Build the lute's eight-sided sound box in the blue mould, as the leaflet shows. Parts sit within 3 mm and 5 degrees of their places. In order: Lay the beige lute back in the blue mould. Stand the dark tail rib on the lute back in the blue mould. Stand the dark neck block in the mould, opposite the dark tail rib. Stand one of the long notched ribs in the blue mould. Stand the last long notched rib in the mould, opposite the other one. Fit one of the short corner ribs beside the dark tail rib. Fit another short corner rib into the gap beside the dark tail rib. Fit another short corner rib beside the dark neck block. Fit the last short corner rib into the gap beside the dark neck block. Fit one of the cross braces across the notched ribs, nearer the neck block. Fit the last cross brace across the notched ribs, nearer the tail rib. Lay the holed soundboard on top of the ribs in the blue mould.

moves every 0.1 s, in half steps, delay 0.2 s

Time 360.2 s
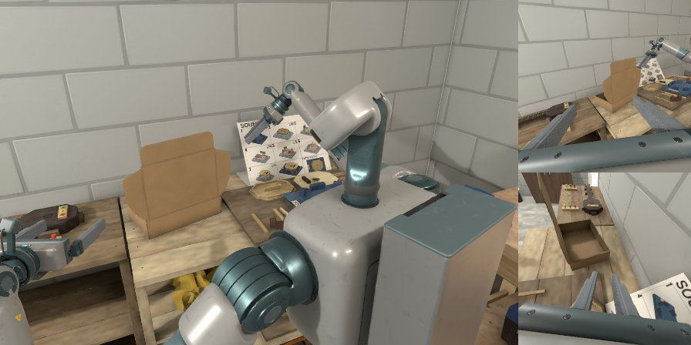C525 R483629600430571492489500599032e573623545 L390617428502517599600497498128e420680335

hold
hold
hold
hold
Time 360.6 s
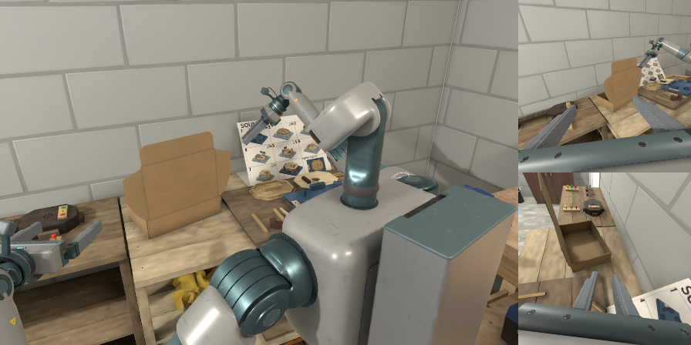C525 R482629599430571492488500599032e572623544 L390617427502517598600498499128e419680334

hold
hold
R506502499500508500500
R508506498500516498500
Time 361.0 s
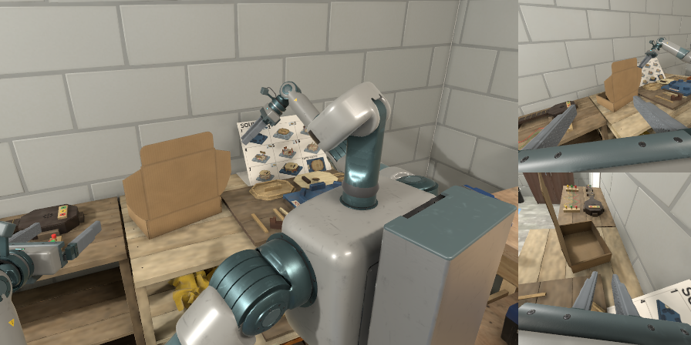C525 R482629599430571492488500599032e572623544 L390617426502517598600497499128e419680333

R512510498500526498500
R514512499499530496500
R516516499499536496500
R518516499499540496500
